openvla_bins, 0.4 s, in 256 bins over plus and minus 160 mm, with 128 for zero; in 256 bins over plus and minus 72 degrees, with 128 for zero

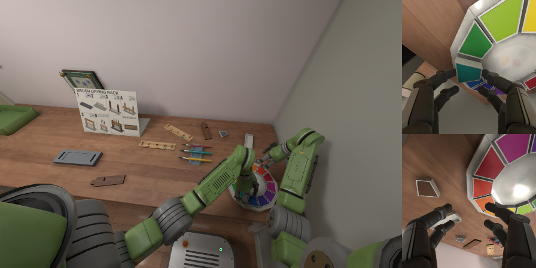R 336 132 718, -25 43 87, -70 54 -47, 60, tips 18 -38 146, 18 38 146, -18 37 146, -18 -38 146. L 217 288 622, 26 81 53, 70 -54 47, 43, tips 18 29 147, 18 -30 147, -18 -27 146, -18 26 146. Base. Camera 716, 0 -66 -75

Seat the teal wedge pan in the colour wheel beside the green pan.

128 128 128 128 128 128 122 128 128 128 128 128 128 128 128 128 128 128 128 128 135 138 128 128 128 56 128 128 128 128 128 128 128 128 128 128 128 128 128 128 128
